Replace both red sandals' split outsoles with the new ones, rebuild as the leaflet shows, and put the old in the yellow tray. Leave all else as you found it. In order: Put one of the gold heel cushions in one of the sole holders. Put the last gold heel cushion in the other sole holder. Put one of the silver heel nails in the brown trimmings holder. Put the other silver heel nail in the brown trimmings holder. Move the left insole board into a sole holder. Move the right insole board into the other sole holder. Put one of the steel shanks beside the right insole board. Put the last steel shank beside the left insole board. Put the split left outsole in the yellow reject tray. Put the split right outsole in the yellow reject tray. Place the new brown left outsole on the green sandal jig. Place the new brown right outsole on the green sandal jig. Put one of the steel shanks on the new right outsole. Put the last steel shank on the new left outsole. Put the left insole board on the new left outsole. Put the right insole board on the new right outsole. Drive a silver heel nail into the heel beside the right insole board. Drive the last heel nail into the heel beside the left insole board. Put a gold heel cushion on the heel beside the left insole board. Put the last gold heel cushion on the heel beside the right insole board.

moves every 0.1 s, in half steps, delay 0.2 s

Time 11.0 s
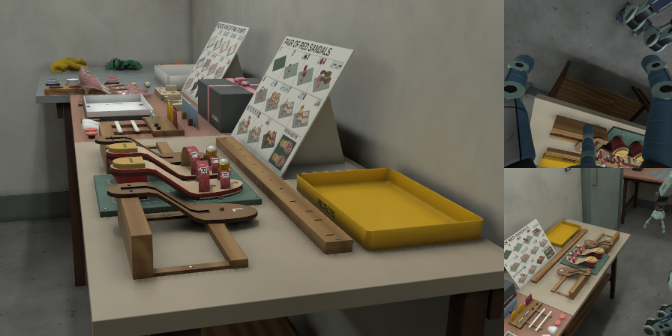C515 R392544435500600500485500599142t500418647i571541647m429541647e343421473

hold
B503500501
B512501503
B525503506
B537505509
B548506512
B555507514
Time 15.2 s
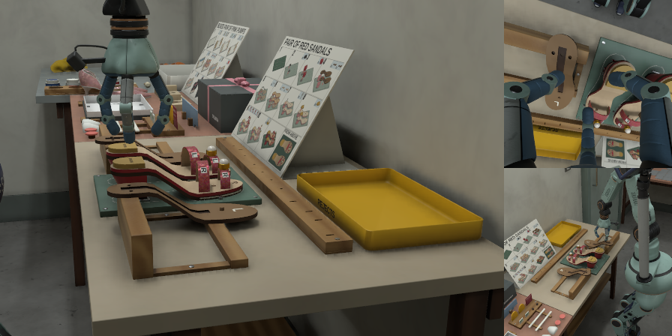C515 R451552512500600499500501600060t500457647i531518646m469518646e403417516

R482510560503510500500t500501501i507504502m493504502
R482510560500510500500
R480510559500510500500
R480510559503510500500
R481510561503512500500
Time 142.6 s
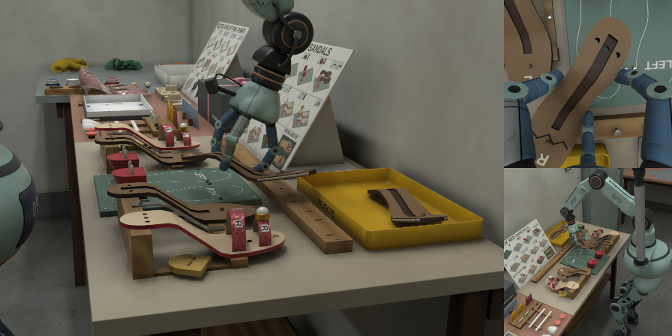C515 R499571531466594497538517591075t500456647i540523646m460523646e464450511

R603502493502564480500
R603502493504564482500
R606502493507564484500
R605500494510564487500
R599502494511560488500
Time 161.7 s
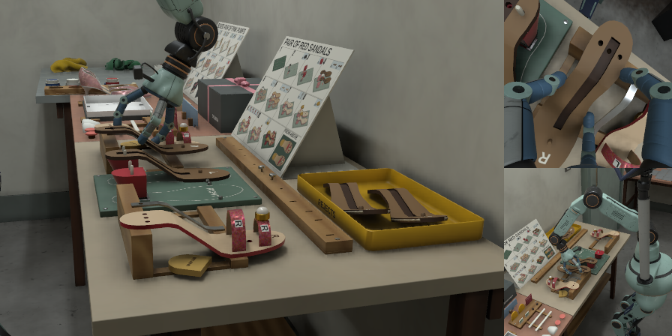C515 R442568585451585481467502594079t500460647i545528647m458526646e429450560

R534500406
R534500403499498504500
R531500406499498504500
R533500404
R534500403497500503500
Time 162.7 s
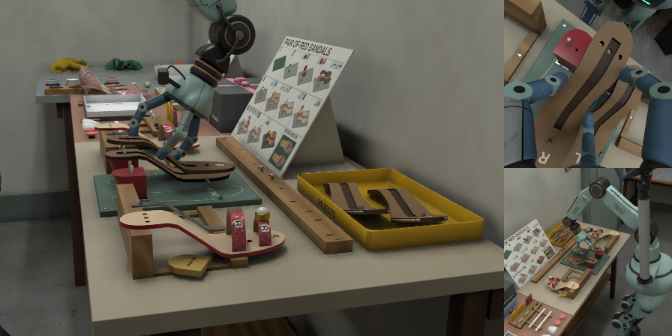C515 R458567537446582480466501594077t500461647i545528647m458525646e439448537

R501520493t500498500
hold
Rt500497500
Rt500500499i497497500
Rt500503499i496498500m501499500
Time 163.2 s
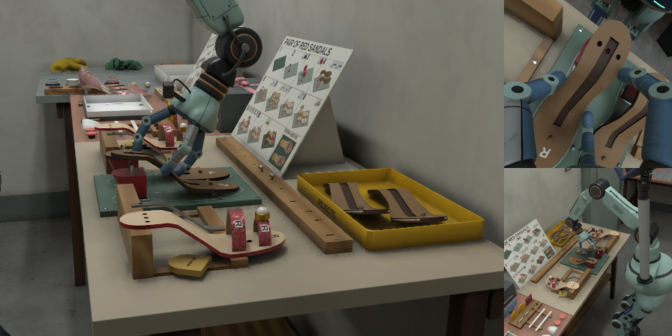C515 R460571532445581479466501594077t500458647i543525647m459523646e442452533

R500506500501500499500
R500512500506500497500t500502500
R500512500t500501501m501499500
R499514499i497499500m500499500
Rt500501502
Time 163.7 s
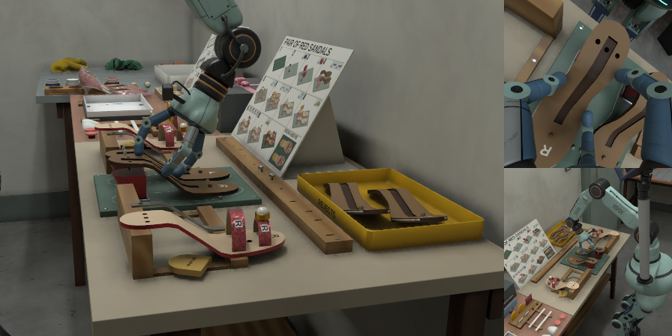C515 R461572532446582481466500594073t500460646i542524647m460523646e442452533

R497512500t500502502i497499500
hold
Rt500501501
Rt500494501i507504500m493504501
Rt500491500m493503500
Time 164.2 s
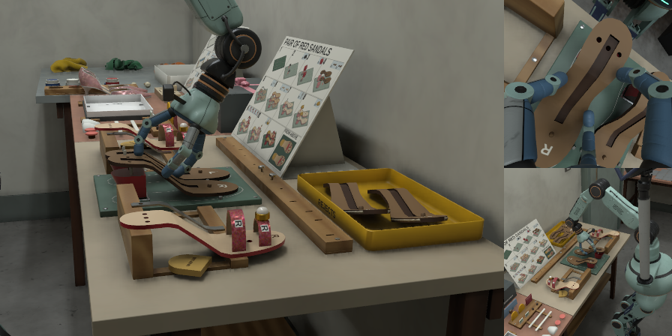C515 R461572532447582480466500594073t500461648i543524647m461524646e443452533

Rm493503500
R496510499503500500500t500492500i505503500m493503500
Rt500494500i501501500m492502500
Rt500498500m492501500
Rt500504500m494502500
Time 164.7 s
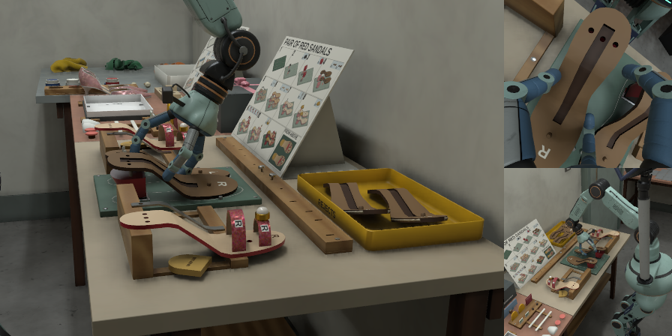C515 R461573532447583481466500594092t500451647i551529647m453528646e443453533

Rt500510500i499499500m499501500
Rt500510499m502500500
Rt500510499m505499500
Rt500507499m506499500
Rt500503500m506498500
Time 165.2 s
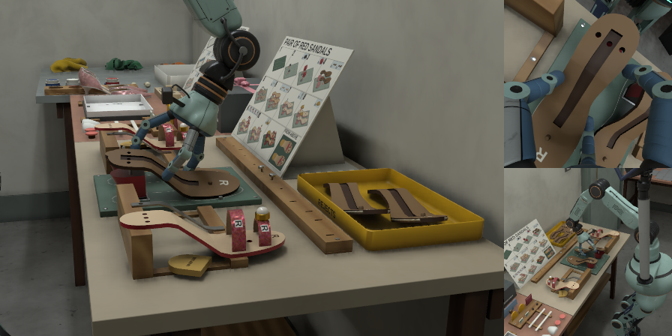C515 R461573532447583481466500594089t500459647i550528647m450530646e443453533

Rt500499501m505497500
Rt500495502m502496500
R499504501501500499500t500492501m499496500
R499506501t500490501m495497500
R499508499501500499500
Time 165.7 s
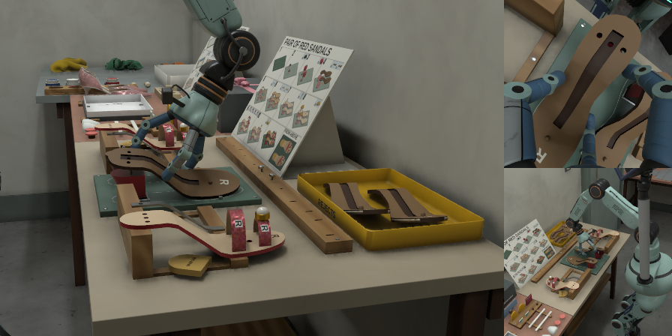C515 R461573532447583481466500594086t500457648i550528647m456528646e443453533

R499508499501500496500t500503499m496503500
R500508500503500494500m498506500
R500508500503502494500m498507499
R500508500503502494500t500506499m499505499
R500506500501500496500t500507500i499499500m501499500
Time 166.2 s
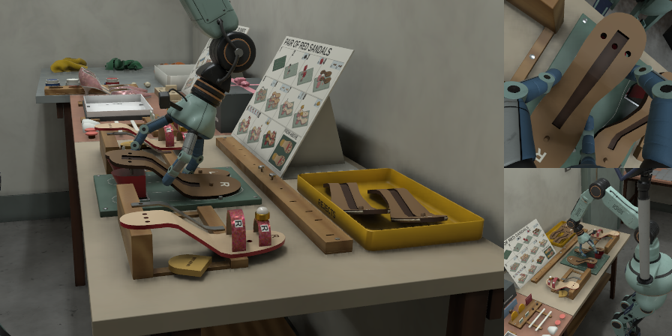C515 R461576532450585482465500594092t500453647i550528647m451530646e442452533

R500504500t500507500
Ri498498500m502495500
Rt500504500i498497500m502493500
Rt500502500i498496500m503492500
Rt500491500i499497500m501493501
Rt500490500i501499500m500494501
Rt500490500i502501500m500494501
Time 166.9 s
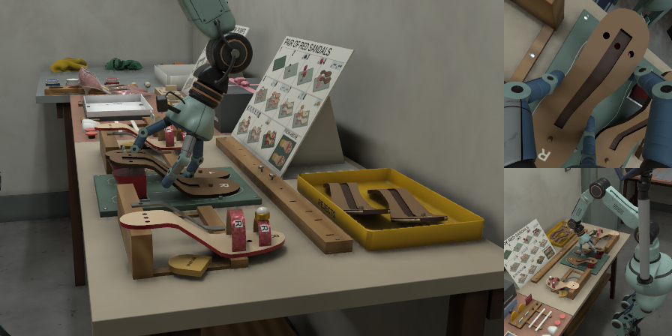C515 R461577532452586483466500594089t500457648i549528647m451530646e442451532

Rt500490499i501502500m501497501
Rt500491499i501502500m501499501
Rt500495499m501502501
Rm501505500
Rm500506500
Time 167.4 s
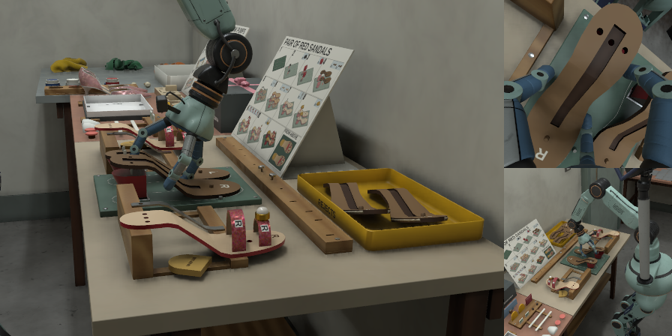C515 R461577532452586483466500594097t500442647i550528647m452525647e442452532

Rt500501500m499502499
hold
Rt500501500m499498499
Rt500501500
hold
Rt500501500
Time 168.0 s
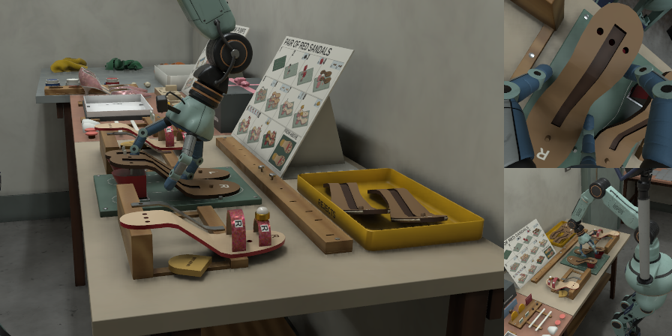C515 R461577532452586483466500594099t500441647i550528647m452529646e442452532

Ri503502500m498501500
hold
hold
Ri501501500
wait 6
R500492503
R500486503
R500486500500500503500
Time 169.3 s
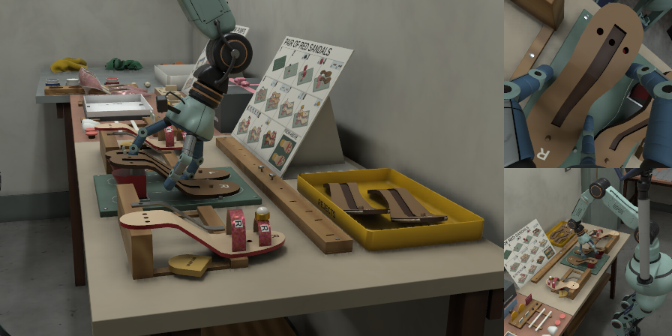C515 R461577532452586483466500594102t500442646i553530647m450529646e442451532

R499492499500500506500
R501498499500502506500
R501500499499502507500
R500500497500502508500
R500500497500500508500
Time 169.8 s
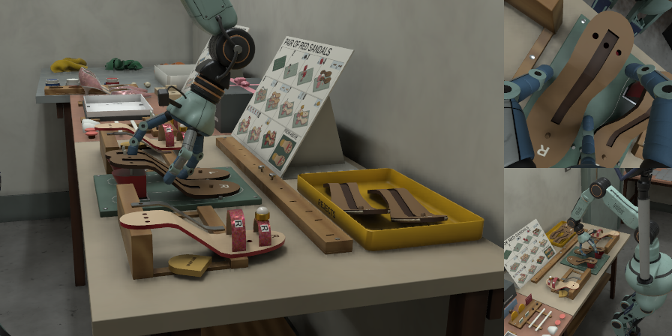C515 R461574532449584483467499594102t500442646i553530647m450529646e442452532

R500500497500500506500
R499500499500502506500
hold
hold
Rt500510500i493496500m507496500
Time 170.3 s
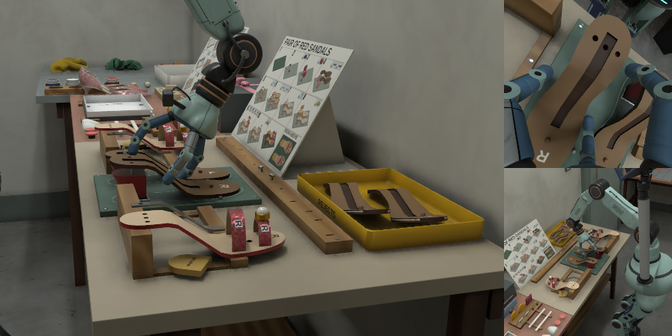C515 R460574531444581484468496595102t500442646i553530647m450529646e444454532

hold
Rt500510500i493496500m507496500
Rt500509500i493496500m506496500
Rt500509500i493496500m506496500
Rt500509500i493496500m506495500
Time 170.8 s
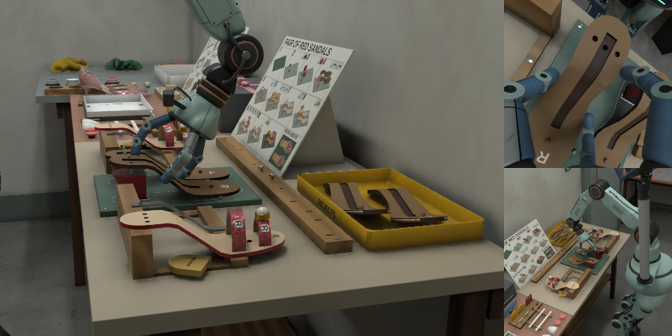C515 R460574531444581484468496595087t500451647i547527647m456526646e444454532

Rt500510499i494496500m505494500
Rt500511498i494495499m504493499
Ri496495499m503494499
Rt500511498i498495499m502495499
Ri499496500
hold
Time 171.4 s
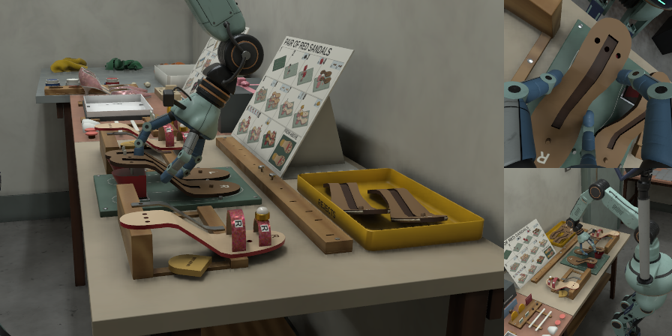C515 R460574531444581484468496595076t500456647i540525646m461524646e444454532

hold
R500494500
R500490503497498500500
R500492506496498499500
R500498506496500496500
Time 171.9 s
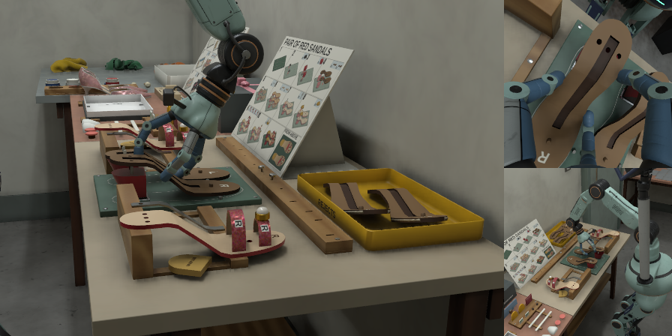C515 R460573531444581483467497594075t500458646i541526647m460524646e444454532

hold
R500500503
hold
hold
R500502500
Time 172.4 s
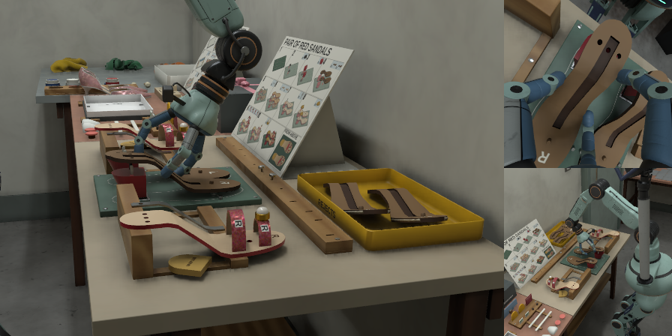C515 R460573532445581481467499594074t500459646i541525647m460523646e443453533

R501506499501502499500
R501506499
R499506499
hold
hold
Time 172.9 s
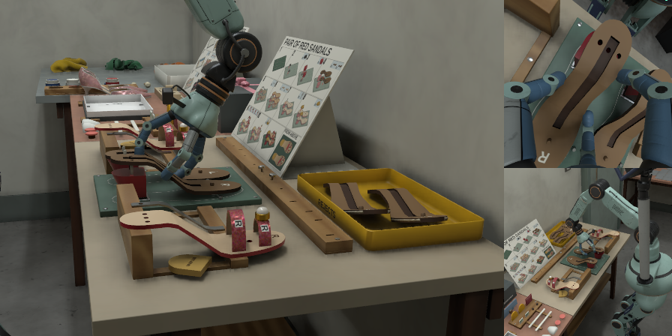C515 R460574532445582482468499595074t500459646i541525647m460523646e443454533

hold
Rt500493500i507504500m493504500
Rt500492500
Rt500492500
Rt500498500i505503500m495503500
Rt500502500i502501500m498501500
Rt500504500i500500499m499500500
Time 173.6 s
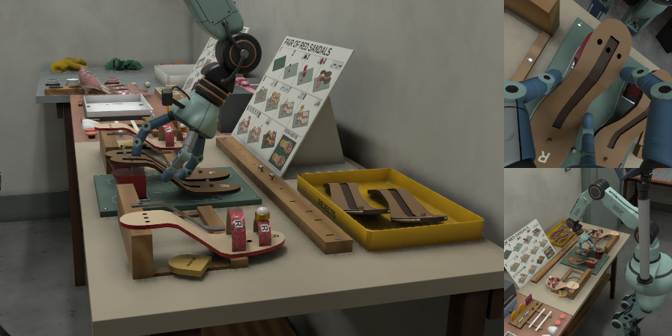C515 R460574532445582482468499595087t500453646i547528647m455526646e443454533

Ri499499500m501499500
hold
Rt500502500m502498500
Rt500504500m503497500
Rt500505500m504497500
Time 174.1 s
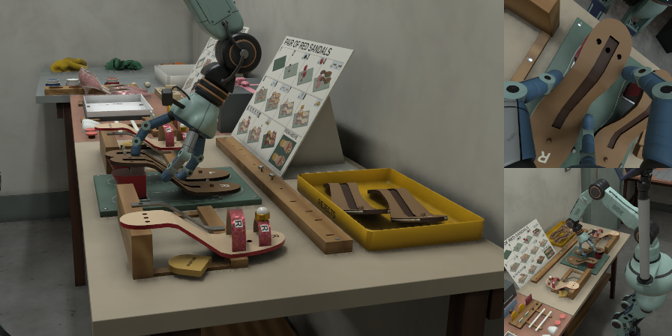C515 R460574532445582482468499595088t500455646i548529647m453527646e443454533

Rt500505499m504496500
Rt500505499
R500502500500502497500m502496500
R500504500
R500506500501500496500
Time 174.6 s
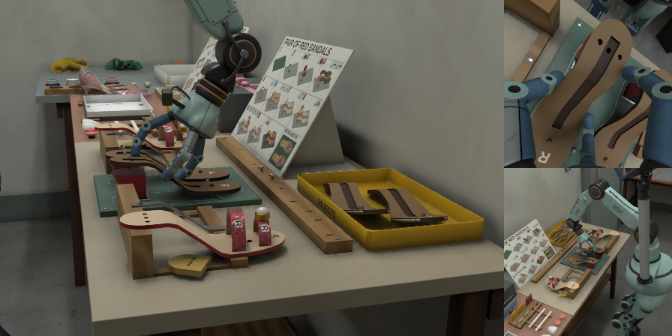C515 R460574532446582482468499595085t500457646i548529647m455526646e443454533

R500508500
R500508500501500496500
R501510501503500494500
R501508501503500494500
R500508500500500494500
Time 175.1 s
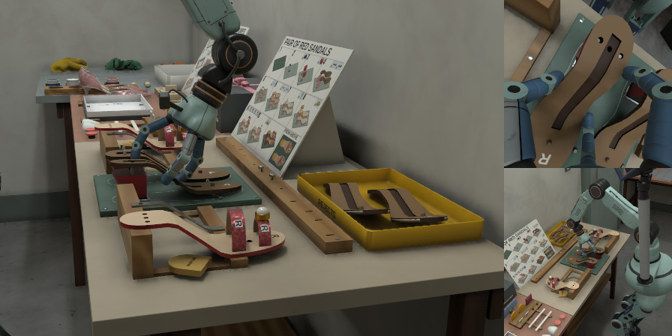C515 R461576532449585484468499595085t500457646i548530647m456526646e443453532

R500506500
hold
hold
hold
Rt500491500i504499500m493504500
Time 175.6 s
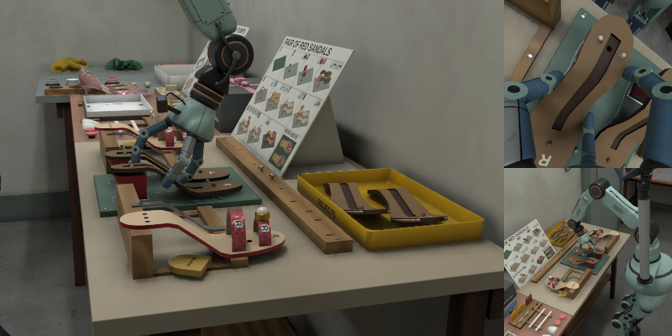C515 R461577532451586484468500595085t500456646i548530647m457526646e443452532

Ri505498500
Rt500491500i506498499m493504500
Rt500491500i501500500
Rt500494500i498501500m498501500
Rt500497500m498500500
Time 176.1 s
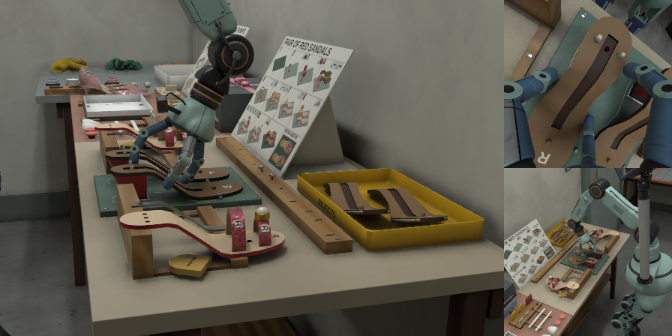C515 R461577532451586484468500595098t500446646i553528646m452530646e443452532

Rm499499500
hold
Rm499498500
Rm500498500
Rm500498500
Rm501498500
R500498500t500506500i495497500m505496500
R500490500t500512500i489494500m511493500
R500478500m511494499
R500464497t500507500i489494497m510494495
R500454494499504499500t500510493i489494492m510494490
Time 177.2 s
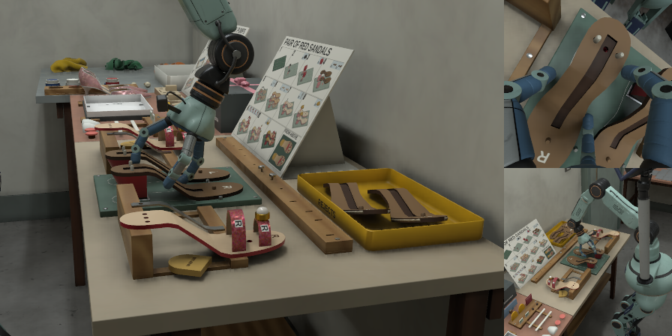C515 R461576532451586484468500595084t500451646i545525647m457525646e441451532

R499454477493518493500t500511490i490494490m511493488
R500464459487532488500t500512488i489494489m510494491
R501478443483542484500t500511492i490495493m509494495
R501492438481548482500i491495496m509495498
R501498438481550482500i492495498m510495499
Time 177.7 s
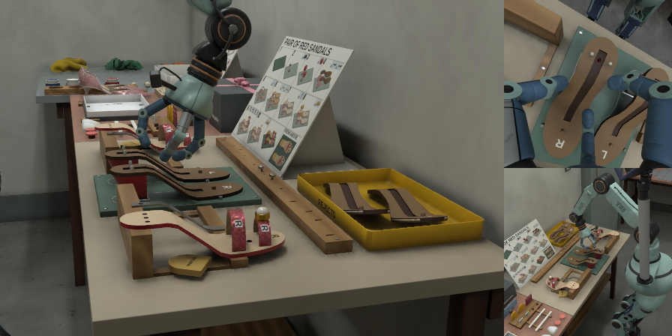C515 R461566528454588485481506598051t500465637i530517637m473516634e436443528

R501498438481550482500t500503499i495497499m505498500
R501500438481550482500t500505500i495497500m504498500
R501500438483550484500t500506500i496497500
R501498438485550483500t500505500
R501500438485550483500t500504500i498499500m501499500
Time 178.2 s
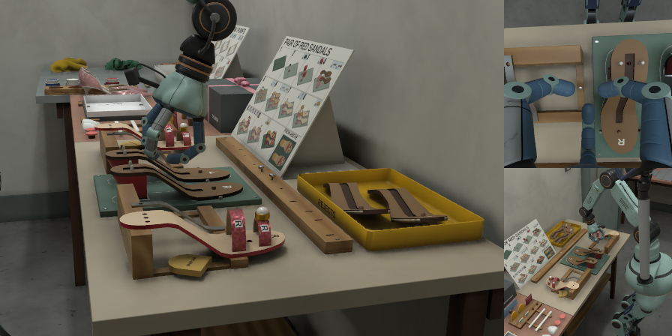C515 R461565511464592489529522593029t500474633i519511633m483510633e432437519

R500500436485552483500t500502500
R501500438488552483500t500504497i493496496m507496496
R501498438490552485500t500502500i499500500m500499500
R500500436490552485500t500504498i494497497m505497497
R500504442491548486500t500500502i503502502m497502502
